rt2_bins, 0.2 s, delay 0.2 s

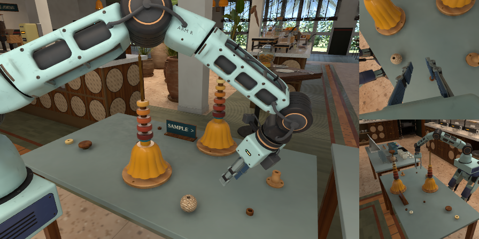R 457 -361 117, 21 46 -86, 91 -43 -1, 44. Base. Camera -106 -493 524, 81 44 -38, 48 -88 0

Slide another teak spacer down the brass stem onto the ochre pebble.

0 129 113 115 128 128 128 174 128 128 128
